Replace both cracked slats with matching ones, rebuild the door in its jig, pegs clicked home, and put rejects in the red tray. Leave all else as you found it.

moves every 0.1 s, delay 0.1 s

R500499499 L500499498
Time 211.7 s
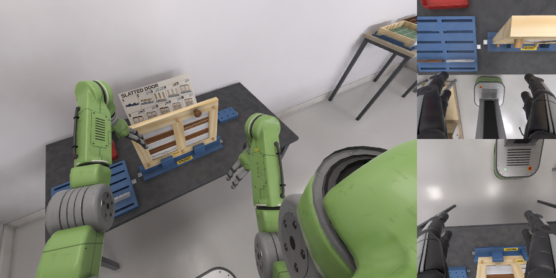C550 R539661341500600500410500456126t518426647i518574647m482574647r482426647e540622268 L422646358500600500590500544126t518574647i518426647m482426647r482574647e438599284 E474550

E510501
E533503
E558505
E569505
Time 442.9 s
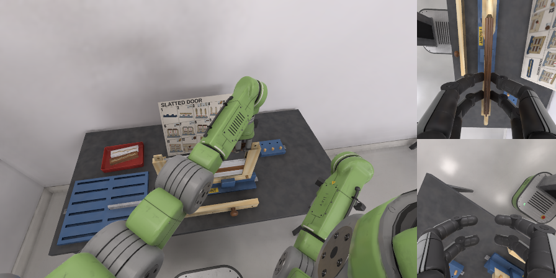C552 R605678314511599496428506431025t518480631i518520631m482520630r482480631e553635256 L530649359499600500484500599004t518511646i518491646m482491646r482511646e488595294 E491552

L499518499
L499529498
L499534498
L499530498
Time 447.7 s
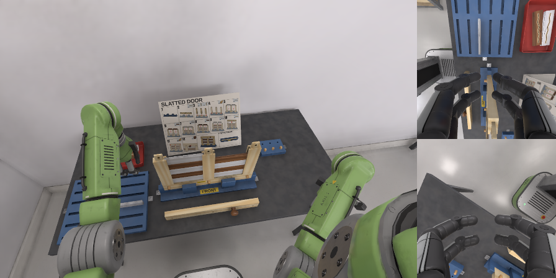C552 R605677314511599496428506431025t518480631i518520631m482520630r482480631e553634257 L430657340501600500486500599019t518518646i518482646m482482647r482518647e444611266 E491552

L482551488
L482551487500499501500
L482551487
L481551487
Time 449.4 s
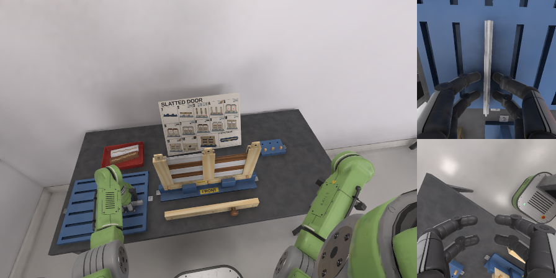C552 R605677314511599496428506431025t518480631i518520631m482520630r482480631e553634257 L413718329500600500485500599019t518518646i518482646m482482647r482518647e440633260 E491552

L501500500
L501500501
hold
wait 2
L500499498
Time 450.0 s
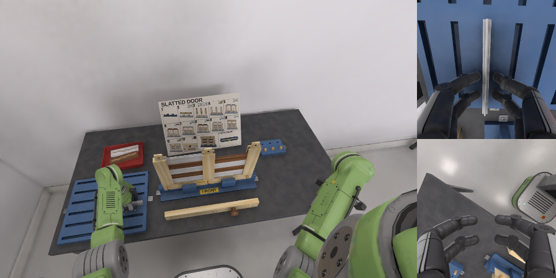C552 R605677314511599496428506431025t518480631i518520631m482520630r482480631e553634257 L414718330500600500485500599019t518518646i518482646m482482647r482518647e440633261 E491552

L500499497t500498500i500502500m500503500r500497500
Lt500496500i500504500m500505500r500495500
Lt500496500i500504500m500505500
Lt500496500i500505500m500506500r500495500
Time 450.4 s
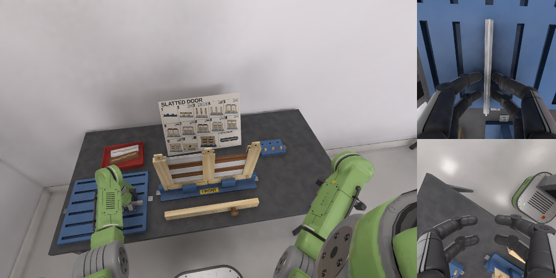C552 R605677314511599496428506431025t518480631i518520631m482520630r482480631e553634257 L414718329500600500485500599015t518515646i518484646m482485647r482515647e441633260 E491552

Lt500496500i500505500m500506500r500495500
Lt500496500i500505500m500506500r500495500
Lt500501500i500505500m500501499r500499500
Lt500497499i500505498m500507497r500494498
Lt500491496i500513494m500515493r500485493
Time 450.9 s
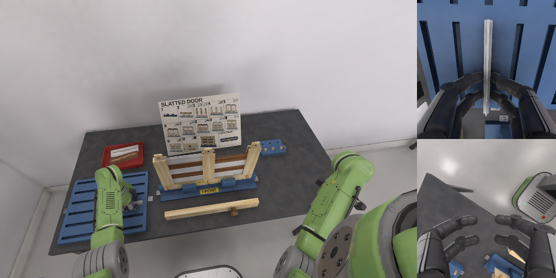C552 R605677314511599496428506431025t518480631i518520631m482520630r482480631e553634257 L414718329500600500485500599007t518512647i518489647m482489648r482512647e440633260 E491552

Lt500484493i500520490m500523489r500477489
Lt500484492i500521489m500524488r500476487
Lm500523488r500477488
L500498500
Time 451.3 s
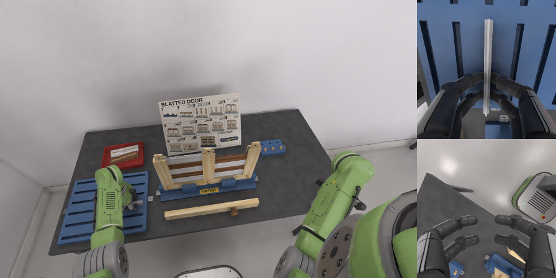C552 R605677314511599496428506431025t518480631i518520631m482520630r482480631e553634257 L414718329500600500485500599004t518511646i518490646m482491647r482511647e441633260 E491552

L500490499t500486493
L500479499
L500467499
L501458501
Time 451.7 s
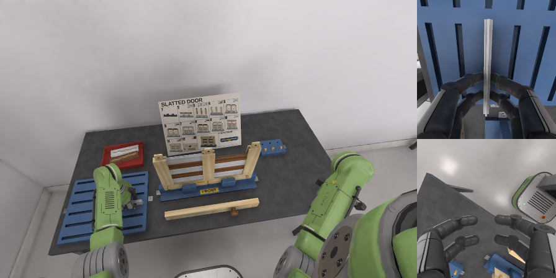C552 R605677314511599496428506431025t518480631i518520631m482520630r482480631e554634256 L414714329500600500485500599004t518511646i518490646m482490647r482511646e441632259 E491552

L503451504
L505448507
L507446510
L508445512
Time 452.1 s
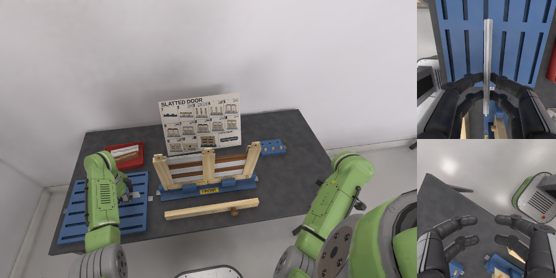C552 R605677314511599496428506431025t518480631i518520631m482520630r482480631e553634257 L415694331500600501485499599004t518511646i518490646m482490647r482511646e442628258 E491552

L509444513499500500500
L509444513
L509443513
L510444512
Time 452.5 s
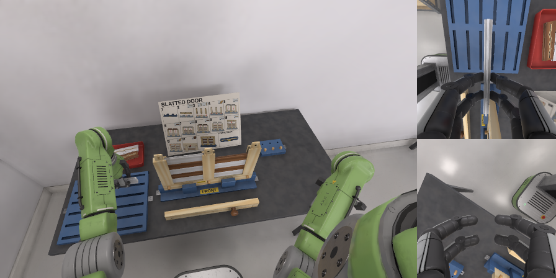C552 R605677314511599496428506431025t518480631i518520631m482520630r482480631e553634257 L418671336499600501485499599004t518510646i518490646m482490647r482511646e442619263 E491552

L511444513
L514446513
L523451513
L535459513
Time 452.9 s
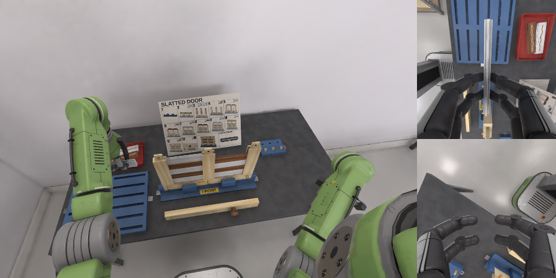C552 R605677314511599496428506431025t518480631i518520631m482520630r482480631e553634257 L423648342500600501485499599004t518510646i518490646m482490647r482511646e442607270 E491552

L545473511
L552485509
L556494508
L557498507
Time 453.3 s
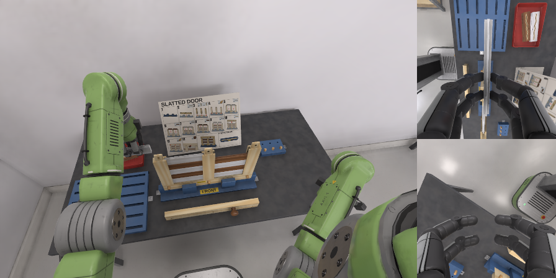C552 R605677314511599496428506431025t518480631i518520631m482520630r482480631e553634256 L441636347499600500485500599004t518510646i518490646m482490647r482511646e447598274 E491552

L556500506
L556500506e522495510
L556500507500500500500e522490511
L556500507e523489512
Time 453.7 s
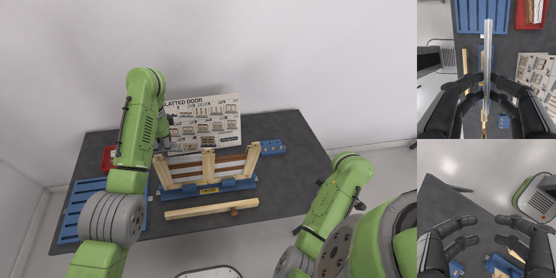C552 R605678314511599496428506431025t518480631i518520631m482520630r482480631e553635256 L465636351499600500485500599004t518510646i518490646m482490647r482511646e456598278 E491552

L556500506e524492513
L556499506e525495514
L556500507e527496515
L556500507
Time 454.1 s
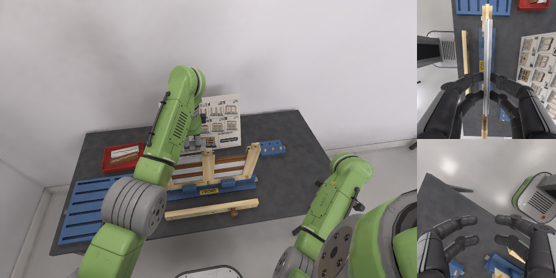C552 R605679314511599496428506431025t518480631i518520631m482520630r482480631e553635256 L489637354498600499485501599004t518510646i518490646m482490647r482511646e467595284 E491552

L556499507
L555499507
L551499506
L546500505
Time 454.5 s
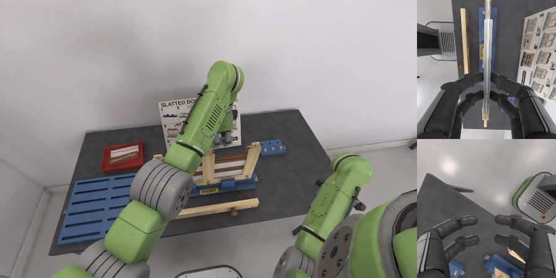C552 R605678314511599496428506431025t518480631i518520631m482520630r482480631e553635256 L513636357498600499485501599004t518510646i518490646m482490647r482511646e480591291 E491552

L535502504
L522504503
L509503501
hold
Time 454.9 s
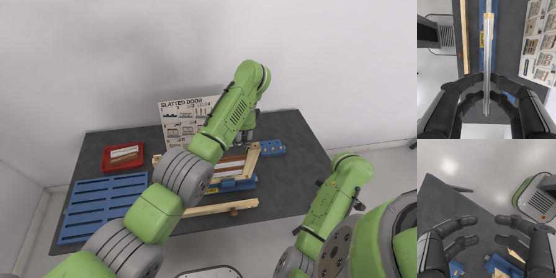C552 R605678314511599496428506431025t518480631i518520631m482520630r482480631e552635256 L529638359498600499485501599004t518510646i518490646m482490647r482511646e489588295 E491552

hold
L498499499
hold
L499501500
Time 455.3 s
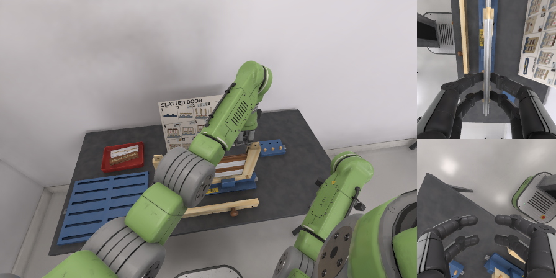C552 R605678314511599496428506431025t518480631i518520631m482520630r482480631e553635256 L530638359499600500485500599004t518510646i518490646m482490647r482511646e489588295 E491552

L498504500
L498508499500500499500
L498512499
L498515499
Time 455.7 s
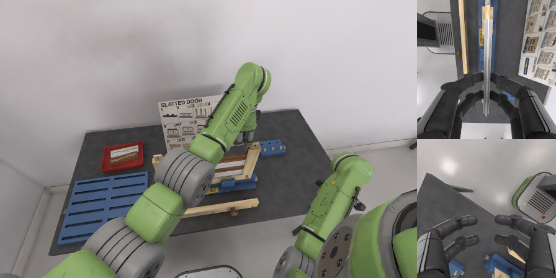C552 R605678314511599496428506431025t518480631i518520631m482520630r482480631e553635256 L529640360499600499485500599004t518510646i518490646m482490647r482511646e489589295 E491552

L499517498
L499516498
L499512498
L499507498
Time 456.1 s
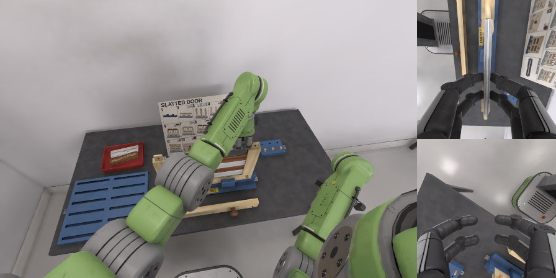C552 R605678314511599496428506431025t518480631i518520631m482520630r482480631e553635256 L529647360500600499485501599004t518510646i518490646m482490647r482511646e488593295 E491552

hold
hold
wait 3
L498498498
hold
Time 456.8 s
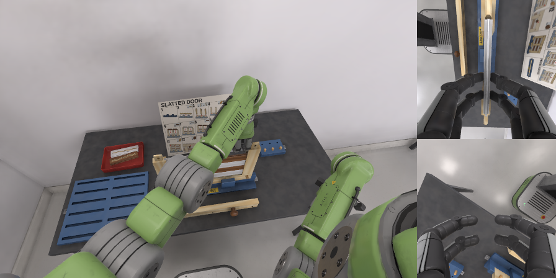C552 R605678314511599496428506431025t518480631i518520631m482520630r482480631e553635256 L529649360500600499485500599004t518510646i518490646m482490647r482511646e488595295 E491552

hold
hold
L499507499
L499515499
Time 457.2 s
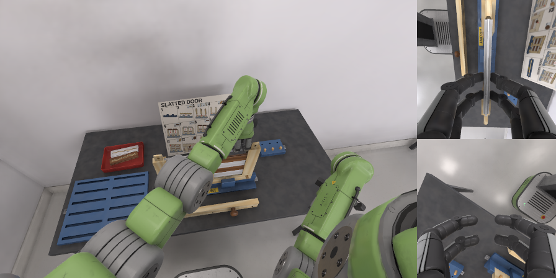C552 R605678314511599496428506431025t518480631i518520631m482520630r482480631e553635256 L529649360500600500485500599004t518510646i518490646m482490647r482511646e488595295 E491552

L499517498
L499514498
L499512498
L499509499t500489495i500516492m500517492r500482492
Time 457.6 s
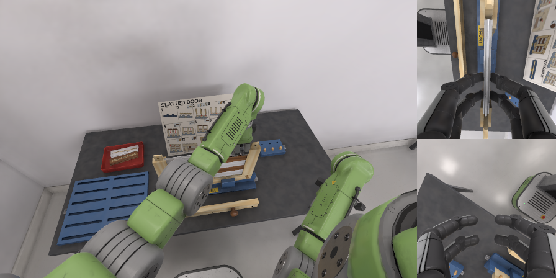C552 R605678314511599496428506431025t518480631i518520631m482520630r482480631e553635256 L529656359499600499485501599004t518510646i518490646m482490647r482511646e488598294 E491552

Lt500496499i500506498m500506498r500494498
Lt500501500i500499500m500499500r500501500
Lt500501500i500499500m500499500r500501500
Lt500502500i500498500m500499500r500502500
Lt500502500i500498500m500498500r500502500
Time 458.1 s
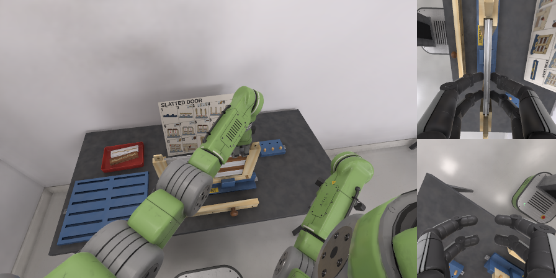C552 R605678314511599496428506431025t518480631i518520631m482520630r482480631e553635256 L529658360500600500485500599008t518513646i518488647m482488647r482513647e488599295 E491552

Lt500505500i500494500m500494500r500505500
Lt500505500m500493500
Lt500503500m500495500
hold
hold
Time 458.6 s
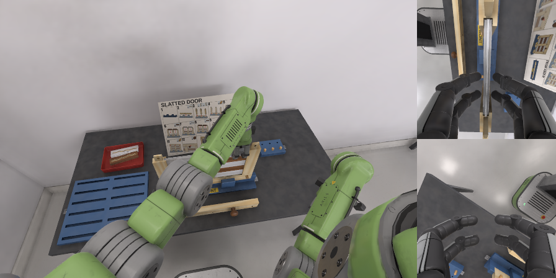C552 R605678314511599496428506431025t518480631i518520631m482520630r482480631e553635256 L529658360500600499485500599019t518518646i518483647m482482647r482517647e488599294 E491552

hold
L499491499
L499482499
L499470498
L497463497t500503500i500497500m500498500r500503500
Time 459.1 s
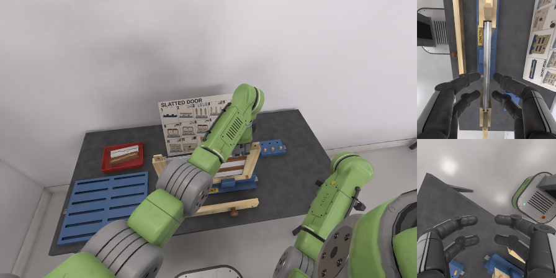C552 R605678314511599496428506431025t518480631i518520631m482520630r482480631e553635256 L529654360500600500485500599019t518518646i518482647m482482647r482518647e488597294 E491552

L489464496500505500500t500508500i500492500m500492500r500508500
L479473494500510501500t500510500i500490500m500491500r500510500
L470485493500515501500
Re501501501 L466494492499517500500i500496500e481498490
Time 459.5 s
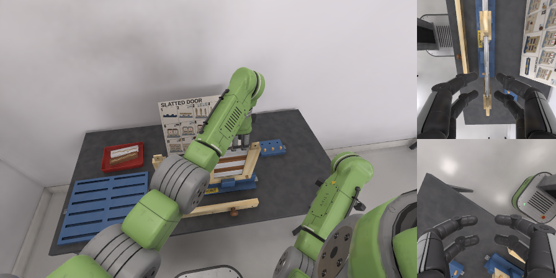C552 R605678314511599496428506431025t518480631i518520631m482520630r482480631e553635256 L525641359500600500491499600032t518525647i518476647m482476647r482524647e485593293 E491552

L464498492499518500500
L464498492499518500500
L465499491499517501500
L465498491500517501500
